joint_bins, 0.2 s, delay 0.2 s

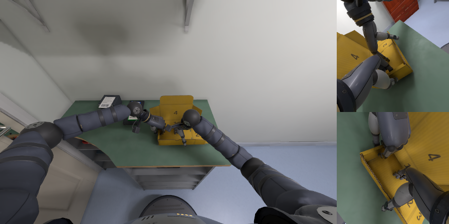R joints 32 23 -45 109 30 -97 29, 458 -85 883, -28 -12 -95, 88 35 -31, 96, tips 15 -9 124, 21 103 125, 4 101 125, -13 104 122, -28 102 103. L joints 68 34 -88 92 96 -50 -42, 488 36 891, 0 -1 -100, 1 100 -1, 1, tips 14 -35 124, 16 -56 124, 6 -45 61, -10 -43 56, -22 -42 51. Torso joints 750. Base. Head -2 47. Camera 126 -3 1462, 68 -3 -73, -4 -100 0

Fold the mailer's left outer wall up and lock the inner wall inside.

128 128 128 128 128 128 128 255 128 128 128 128 128 128 128 128 128 128 128 128 128 128 128 130 143 134 141 147 133 118 25 128 133 128 127 122 128 128 129 129 128 128 129 128 128 128 127 128 128 128 128 128
